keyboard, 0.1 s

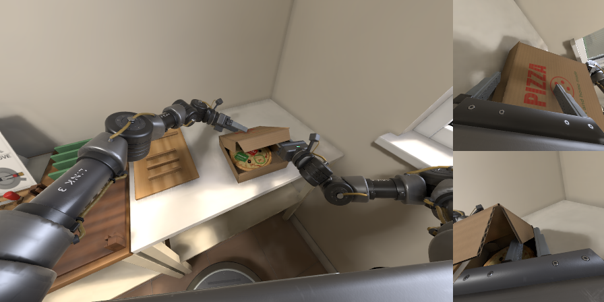R 221 420 485, -33 7 94, 94 15 32, 23. L 61 441 549, 90 44 -7, 26 -64 -72, 110. Base. Head -5 47. Camera 524, 0 73 69, 100 0 0

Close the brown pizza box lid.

R> d4 r1 s14
